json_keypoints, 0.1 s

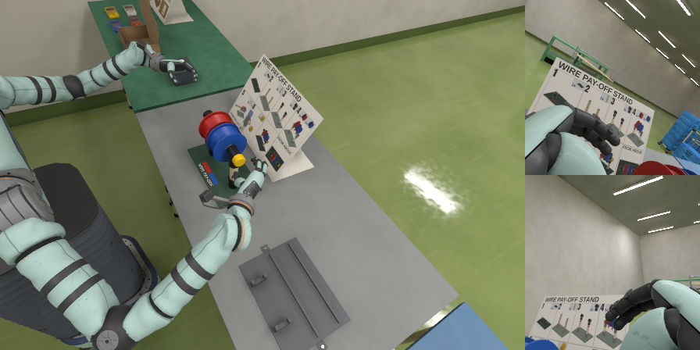R 518 -399 274, 38 82 -44, 89 -18 43, 45, tips 13 11 104, 17 68 105, 4 68 105. L 607 35 265, -19 -97 -18, -98 19 0, 44, tips 13 -11 105, 18 -68 105, 4 -68 105. Base. Camera 208 -742 833, 46 42 -78, 75 -66 9
{"right": {"points": [473.1, -497.1, 327.0, 489.6, -393.3, 260.6, 547.1, -405.0, 288.2], "thumb": [12.8, 10.6, 104.2], "index": [17.4, 68.0, 105.2], "middle": [3.7, 68.1, 105.0]}, "left": {"points": [629.4, 151.0, 285.9, 575.3, 41.1, 264.7, 638.7, 28.9, 264.5], "thumb": [12.8, -10.7, 104.9], "index": [18.2, -67.7, 104.9], "middle": [3.6, -67.8, 104.9]}, "base": [0.0, 0.0, 0.000]}

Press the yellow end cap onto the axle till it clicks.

{"done": true}
